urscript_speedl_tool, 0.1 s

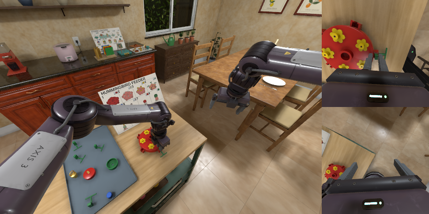R 304 394 431, 9 96 28, 95 1 -32, 110. L -6 630 368, 0 100 0, 61 0 -79, 17. Base. Camera 677, 0 66 75, 100 0 0

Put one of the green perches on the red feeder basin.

speedl(in_tool([0.000, 0.000, 0.000, 0.00, 0.00, 0.00]), a=5) # right
rq_move(0) # right
speedl(in_tool([-0.002, 0.004, 0.000, 0.00, 0.00, 0.00]), a=5) # left
rq_move(201) # left
set_base([0.000, 0.000, 0.00])
